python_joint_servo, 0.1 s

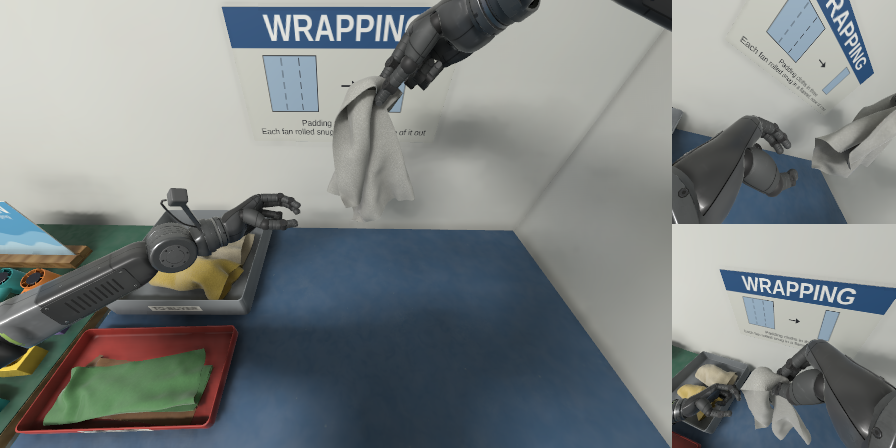R joints 127 43 -88 98 -79 65 -106, 481 -69 1291, 0 57 -82, 100 1 0, 0, tips 17 37 126, 24 51 126, 7 51 126, -10 43 56, -22 42 51. L joints 48 62 -57 118 83 -12 71, 467 93 1061, 1 -98 -18, -100 -1 0, 31, tips 15 -24 124, 24 -70 125, 6 -70 125, -10 -40 66, -21 -39 59. Torso joints 301. Base. Head 0 42. Camera 92 1 1396, 72 0 -69, 0 -100 0
right.servo_j([2.217, 0.749, -1.539, 1.714, -1.379, 1.139, -1.856])
right.gripper.move(0.000)
right.move_thumb(0.017, 0.037, 0.126)
right.move_index(0.024, 0.051, 0.126)
right.move_middle(0.007, 0.051, 0.126)
right.move_ring(-0.010, 0.043, 0.056)
right.move_little(-0.022, 0.042, 0.051)
left.servo_j([0.841, 1.078, -0.988, 2.057, 1.440, -0.202, 1.244])
left.gripper.move(0.031)
left.move_thumb(0.015, -0.024, 0.124)
left.move_index(0.024, -0.070, 0.125)
left.move_middle(0.006, -0.070, 0.125)
left.move_ring(-0.010, -0.040, 0.066)
left.move_little(-0.021, -0.039, 0.059)
torso.move(0.301)
base.move(0.000, 0.000, 0.000)
head.move(0.001, 0.733)

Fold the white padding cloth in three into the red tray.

right.move_thumb(0.021, 0.082, 0.102)
right.move_index(0.018, 0.030, 0.116)
right.move_middle(0.004, 0.031, 0.113)
right.move_ring(-0.010, 0.044, 0.056)
right.move_little(-0.021, 0.041, 0.052)
left.servo_j([0.815, 1.066, -0.953, 2.075, 1.311, -0.222, 1.367])
left.gripper.move(0.029)
left.move_thumb(0.015, -0.026, 0.124)
left.move_index(0.024, -0.069, 0.125)
left.move_middle(0.006, -0.069, 0.125)
left.move_little(-0.021, -0.039, 0.060)
